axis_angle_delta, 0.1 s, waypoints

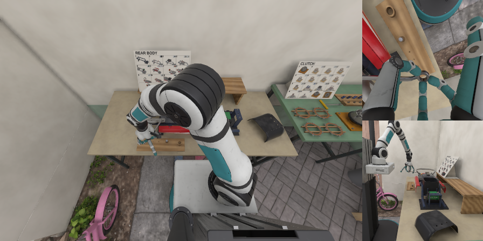R 334 394 187, 0 -1 -100, -19 98 -1, 20, tips 0 -19 133, 112 -36 129, 12 15 133, -9 13 132, -57 -19 147. Base. Head 0 57. Camera 11 189 906, 54 0 -84, 0 -100 0

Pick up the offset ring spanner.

position: 1.5 2.5 0.1; rotation: 0.05 0.02 -1.00 9.4; gripper: 0.6; thumb: 0.0 1.9 -1.6; index: 0.0 0.0 0.0; middle: -1.1 -1.6 -1.4; ring: 0.8 -1.3 -1.2; little: 0.0 0.0 0.0
base: 0.0 0.0 0.0
head: -0.4 0.3
